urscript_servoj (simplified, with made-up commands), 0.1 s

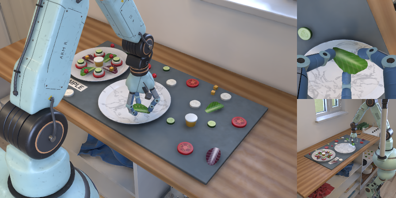R joints -5 21 124 -2 28 -113, 388 30 81, 1 0 -100, -48 88 -1, 46, tips 0 -30 147, 27 15 147, -27 15 147. Torso joints 303. Base. Camera -267 -574 829, 59 51 -63, 65 -76 -2
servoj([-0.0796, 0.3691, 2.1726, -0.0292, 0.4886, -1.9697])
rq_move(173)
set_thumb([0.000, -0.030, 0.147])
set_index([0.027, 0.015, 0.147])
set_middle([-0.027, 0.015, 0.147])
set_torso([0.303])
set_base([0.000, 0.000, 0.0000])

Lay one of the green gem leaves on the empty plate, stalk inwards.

servoj([-0.1583, 0.3798, 2.1526, -0.0391, 0.4977, -2.2582])
rq_move(200)
set_index([0.021, 0.015, 0.145])
set_middle([-0.022, 0.015, 0.145])
